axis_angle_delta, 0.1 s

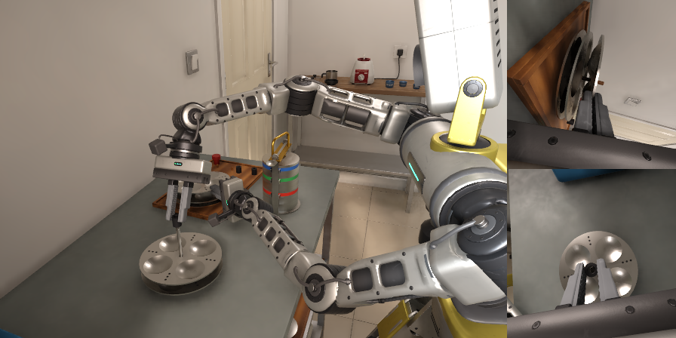R 573 14 159, 7 50 -87, 99 -14 0, 17. L 566 -268 68, 69 -71 -13, 9 -9 99, 2. Base. Camera 302 654 581, 15 -89 -43, -99 -15 -2

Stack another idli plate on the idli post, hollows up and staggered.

right position: 0.0 0.0 -1.3; gripper: 0.0
left position: 0.0 0.0 0.0; rotation: 0.50 0.86 0.12 0.2; gripper: 0.0
base: 0.0 0.0 0.0
